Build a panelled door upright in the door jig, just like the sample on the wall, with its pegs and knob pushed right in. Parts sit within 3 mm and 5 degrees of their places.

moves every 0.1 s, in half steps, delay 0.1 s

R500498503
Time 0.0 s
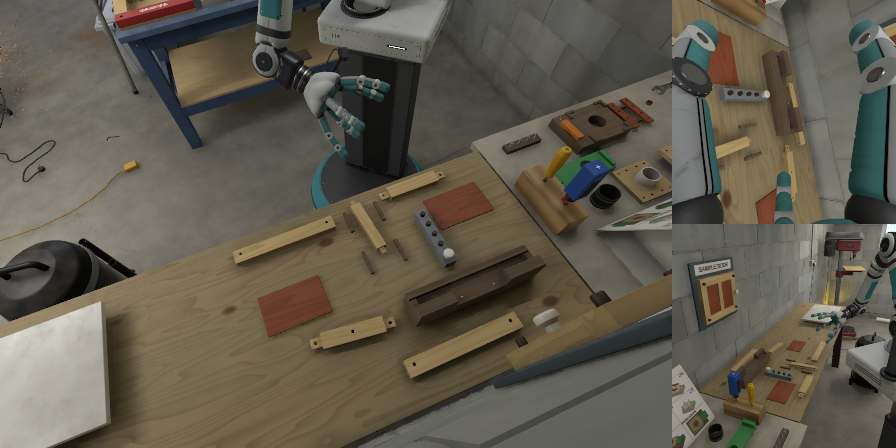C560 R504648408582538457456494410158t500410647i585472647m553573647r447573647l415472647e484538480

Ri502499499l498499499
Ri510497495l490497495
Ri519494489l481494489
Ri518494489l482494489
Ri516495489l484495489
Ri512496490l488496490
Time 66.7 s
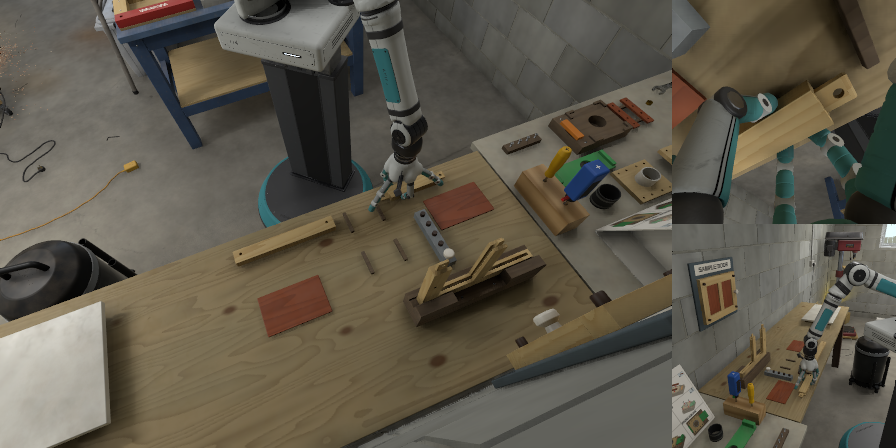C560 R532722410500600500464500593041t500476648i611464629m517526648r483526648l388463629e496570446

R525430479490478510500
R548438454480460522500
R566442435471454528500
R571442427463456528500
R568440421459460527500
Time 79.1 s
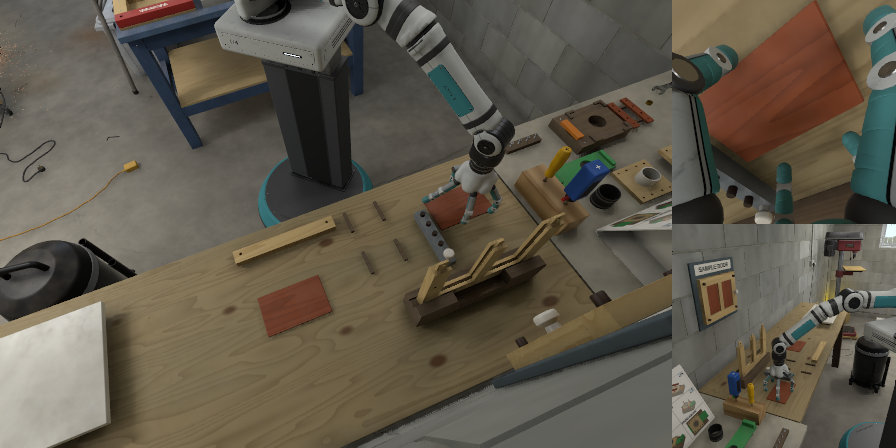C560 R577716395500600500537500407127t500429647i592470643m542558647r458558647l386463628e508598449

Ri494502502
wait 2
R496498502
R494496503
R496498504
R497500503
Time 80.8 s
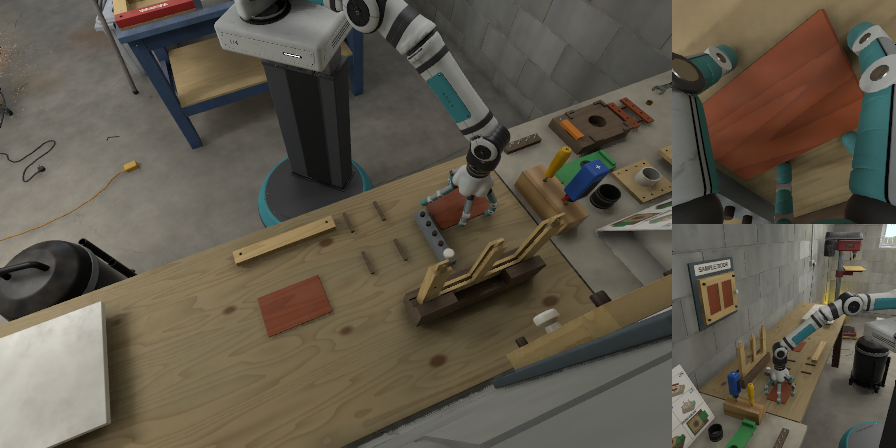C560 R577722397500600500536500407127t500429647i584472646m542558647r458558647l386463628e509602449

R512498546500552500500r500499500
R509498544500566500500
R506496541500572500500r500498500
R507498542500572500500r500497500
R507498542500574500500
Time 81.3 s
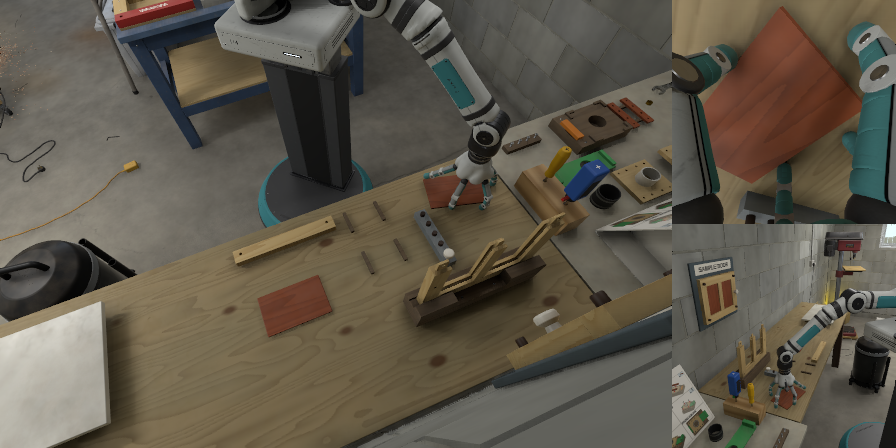C560 R580722409500600500485500401127t500428647i584472646m542558647r458558647l386463628e512597454

R506498544500574500500r500497500
R503498544501572499500t500501500
R503498544501572499500
R504498545500574500500t500502500r500499500
R504498545500570500500r500501500
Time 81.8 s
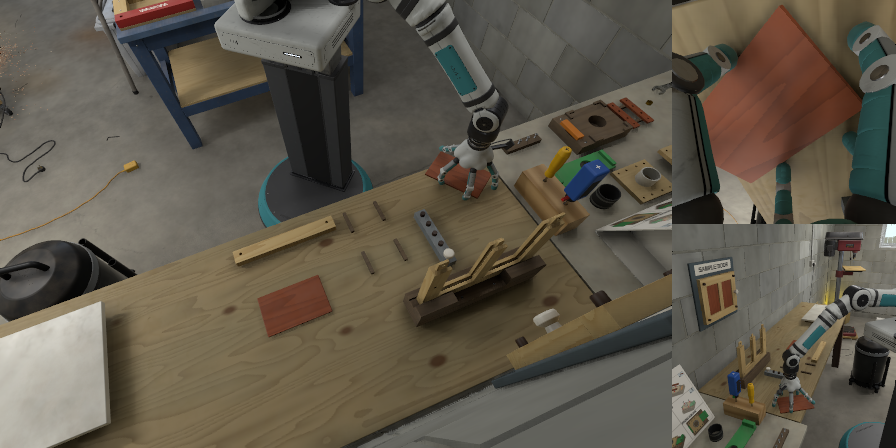C560 R582722420500600500425500434127t500428647i584472646m542558647r458557646l386463628e515592459

R503498535500554500500t500502500r500502500
R501498523500536500500
R499492513500518500500t500501500r500502501
R497482506t500499500r500501501
R497474500r500499501
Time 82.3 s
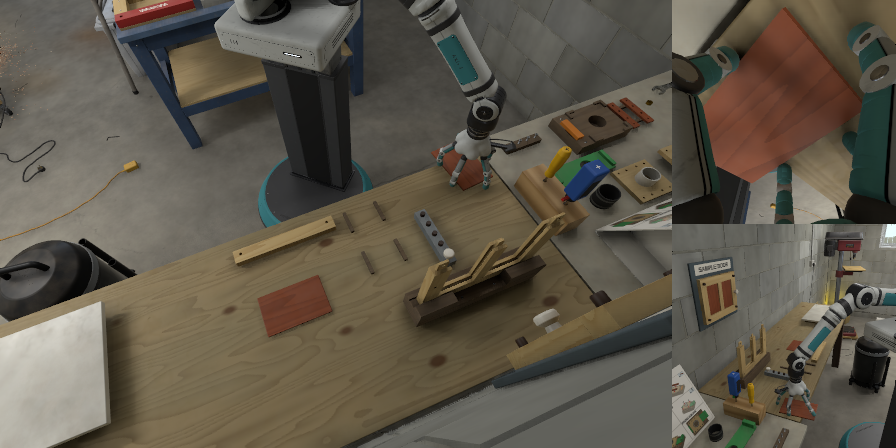C560 R583722429500600500404500472127t500430647i584472646m542558647r458559647l386463628e516589463

R497470500r500498500
R497480500
hold
hold
hold
hold
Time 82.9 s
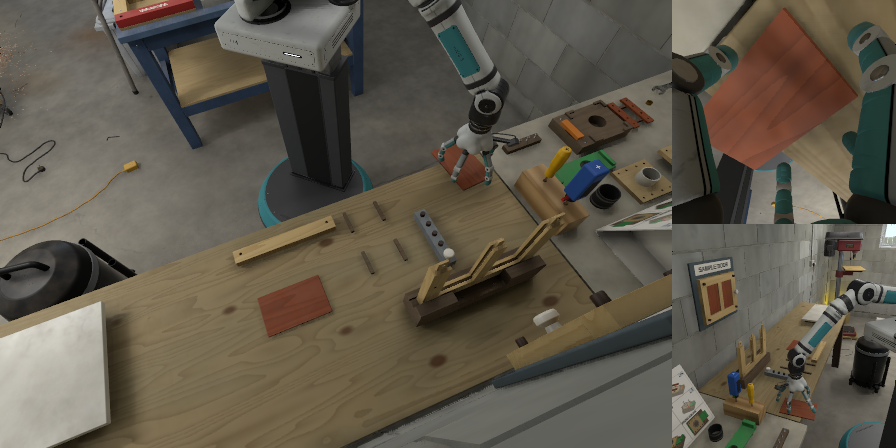C560 R583717429500600500404500472127t500429647i584472646m542558647r458558647l386463628e515585464

R482486519493488507500t500503500i529491483m498498500r501499500l501501501
R463474540488476516500t500507500m496495500r503496500
R448462553480464522500t500510500m494492500r505493500
R438452557475454526500t500510500m493491500r506492500
R436446555473450526500m493491500r506491500
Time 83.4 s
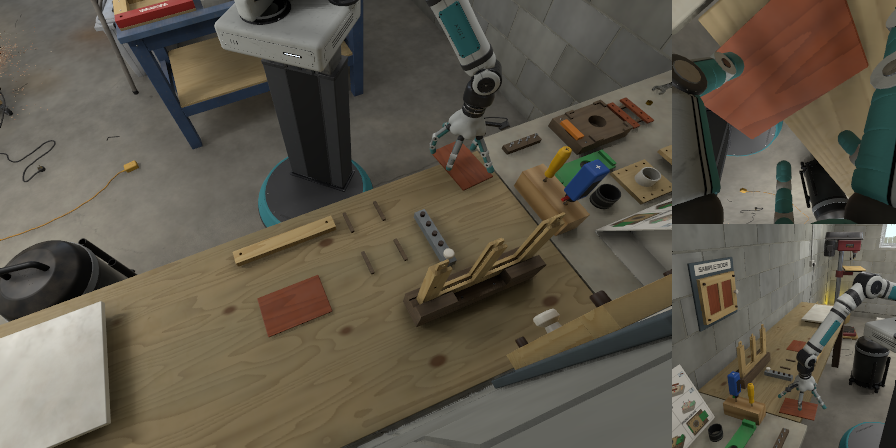C560 R574711437489599487413484453113t500436647i611464631m538552647r461553647l390464632e516576470

R438444549471450525500t500504500m493491500r507491500
R446450537471448522500t500504500m493490500r507491500
R456460524472448521500t500505500m493490500r507491500
R471474514472448518500t500507500m493490500r507491500
R485486508474448514500t500509500m493490500r507490500
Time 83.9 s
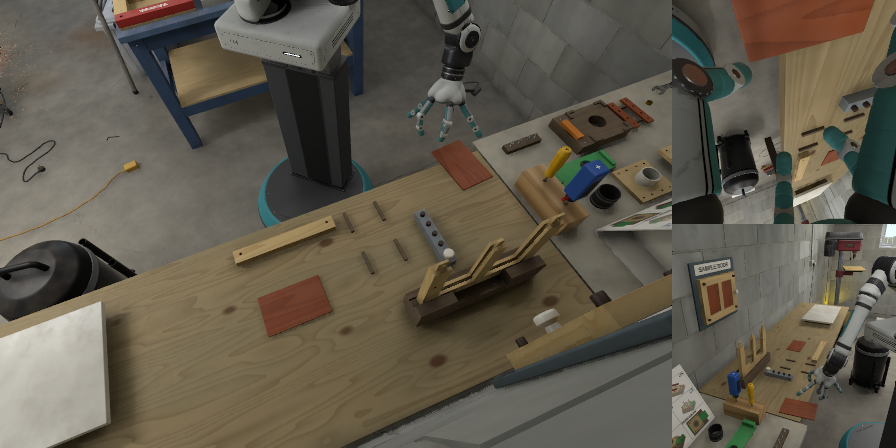C560 R560698446484588454450453427086t500445647i612464630m528539647r471541647l390465632e512559486

R499500504476446511500t500510500m497495500r503495500
R513512501478446509500t500511500m497496500r503495500
R524526503481448509500t500505500m499499500r501498500
R531538505483448509500t500506498i499500501m495493498r506492498l498499498
R536546511486448506500t500501500i500500499m499499500r502498500l497499497
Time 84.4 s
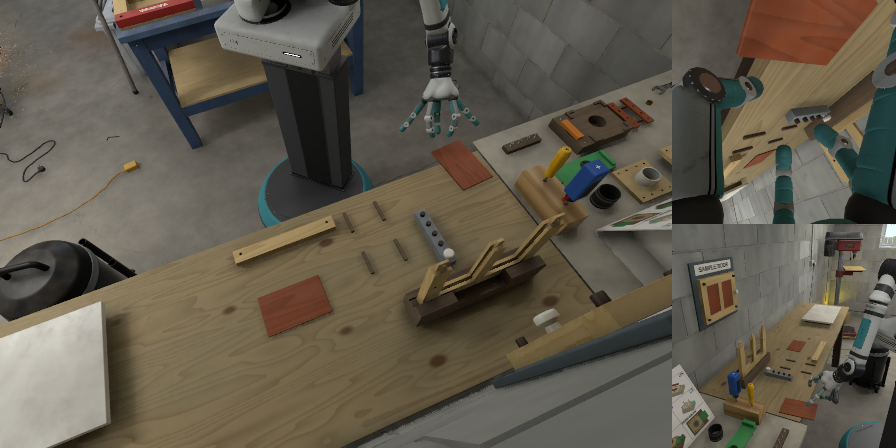C560 R564701447505575434495434425065t500457647i613464630m523531647r476533647l390465632e515561493

R535554519489448506500t500504500r501499500
R529564527492450506500t500507499i499500500m497496499r503496499l498499498
R522572529496456504500t500500501i502499498m501501500r499501500l496499497
R512564519499474501500t500499500r500501500
R503548506500492500500t500499501r498503501
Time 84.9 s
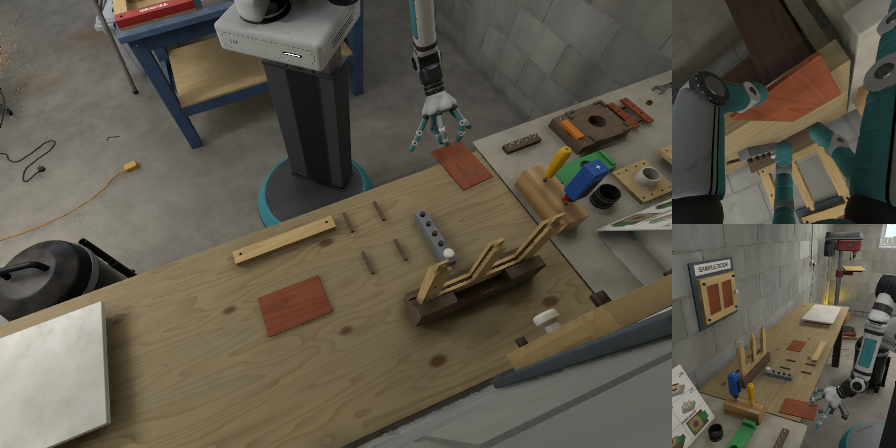C560 R573718453530571436530429436056t500462646i609464633m520528646r479528646l390464631e522575496

R499526499t500501500
Ri503499497r499501500
hold
R496498499
hold
